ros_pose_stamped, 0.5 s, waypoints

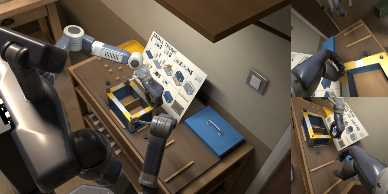R 412 -148 218, 0 0 -100, 77 63 0, 34, tips 15 22 124, 23 71 126, 7 72 125, -10 40 66, -21 39 59. L 518 50 137, 0 0 -100, -27 96 0, 16, tips 17 -31 124, 24 -63 125, 6 -61 125, -10 -43 56, -22 -42 51. Base. Camera -33 -646 1222, 38 53 -76, 81 -59 0
right_pose: {position: {x: 0.4121, y: -0.1483, z: 0.2179}, orientation: {x: 0.427, y: 0.904, z: 0.002, w: 0.000}}
right_gripper: {position: 0.0339}
right_thumb: {thumb_x: 0.0149, thumb_y: 0.0224, thumb_z: 0.1241}
right_index: {index_x: 0.0235, index_y: 0.0708, index_z: 0.1257}
right_middle: {middle_x: 0.0068, middle_y: 0.0716, middle_z: 0.1254}
right_ring: {ring_x: -0.0099, ring_y: 0.0402, ring_z: 0.0658}
right_little: {little_x: -0.0211, little_y: 0.0393, little_z: 0.0593}
left_pose: {position: {x: 0.5184, y: 0.0497, z: 0.1373}, orientation: {x: -0.135, y: 0.991, z: 0.000, w: 0.001}}
left_gripper: {position: 0.0160}
left_thumb: {thumb_x: 0.0165, thumb_y: -0.0311, thumb_z: 0.1236}
left_index: {index_x: 0.0240, index_y: -0.0631, index_z: 0.1254}
left_middle: {middle_x: 0.0058, middle_y: -0.0611, middle_z: 0.1246}
left_ring: {ring_x: -0.0100, ring_y: -0.0429, ring_z: 0.0556}
left_little: {little_x: -0.0219, little_y: -0.0419, little_z: 0.0510}
base: {forward: 0.0000, left: 0.0000, turn_left: 0.000}

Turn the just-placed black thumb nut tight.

right_pose: {position: {x: 0.4121, y: -0.1482, z: 0.2179}, orientation: {x: 0.427, y: 0.904, z: 0.001, w: 0.000}}
right_gripper: {position: 0.0342}
right_thumb: {thumb_x: 0.0150, thumb_y: 0.0220, thumb_z: 0.1249}
right_ring: {ring_x: -0.0100, ring_y: 0.0402, ring_z: 0.0653}
right_little: {little_x: -0.0217, little_y: 0.0393, little_z: 0.0586}
left_pose: {position: {x: 0.5183, y: 0.0501, z: 0.1390}, orientation: {x: -0.291, y: 0.957, z: 0.004, w: 0.002}}
left_gripper: {position: 0.0210}
left_thumb: {thumb_x: 0.0167, thumb_y: -0.0279, thumb_z: 0.1238}
left_index: {index_x: 0.0237, index_y: -0.0662, index_z: 0.1254}
left_middle: {middle_x: 0.0059, middle_y: -0.0642, middle_z: 0.1249}
left_ring: {ring_x: -0.0100, ring_y: -0.0419, ring_z: 0.0556}
left_little: {little_x: -0.0215, little_y: -0.0419, little_z: 0.0510}
base: {forward: 0.0000, left: 0.0001, turn_left: 0.000}
